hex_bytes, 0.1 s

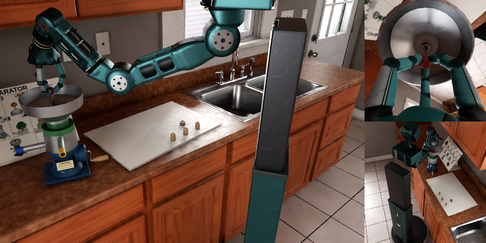R -449 404 1002, 0 100 0, 83 0 -55, 17, tips 0 -17 151, 14 8 151, -15 9 151. Base. Camera 752, 0 46 89, 100 -1 0

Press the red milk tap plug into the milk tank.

7F680480C800800800F9F80078183389A85A85A767859859800800800
